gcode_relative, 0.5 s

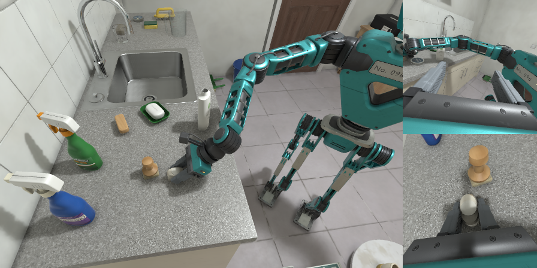R 690 -420 24, 51 -51 -69, -71 -71 0, 34. L 372 61 286, -24 -97 -7, -97 23 12, 94. Camera 911 -161 587, -54 -39 -75, -60 80 1

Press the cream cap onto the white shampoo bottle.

T1 G91 G1 X-10.4 Y-0.4 Z56.2 A0.0 B0.0 C1.0 S0.3
